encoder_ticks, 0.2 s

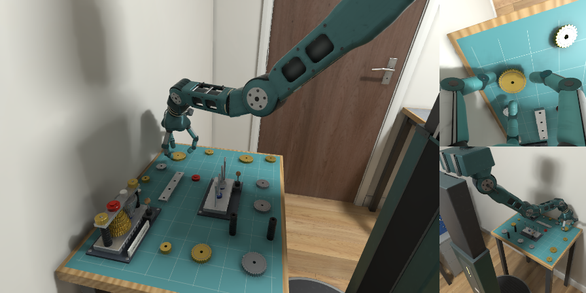R joints 23 36 53 -18 -53 -151, 580 -239 30, 0 0 -100, -70 71 0, 66, tips 0 -41 148, 36 21 148, -36 21 148. Torso joints 723. Base. Camera 287 497 461, 16 -87 -47, -98 -20 3
2305,2455,2652,1840,1448,329,66,0,-41,148,36,21,148,-36,21,148,723,0,0,2048

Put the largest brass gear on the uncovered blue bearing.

2305,2454,2655,1839,1447,329,66,0,-42,149,36,20,148,-35,21,148,723,0,0,2048
